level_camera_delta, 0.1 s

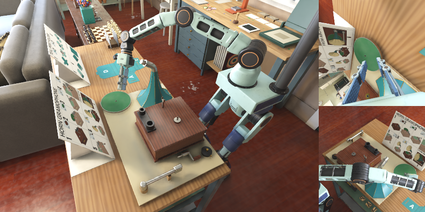R -211 724 858, -14 76 -64, 27 65 71, 36. Base. Camera 794, 1 72 69, 100 -1 0

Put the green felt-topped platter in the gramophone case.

R496509525493494508500 B500500500
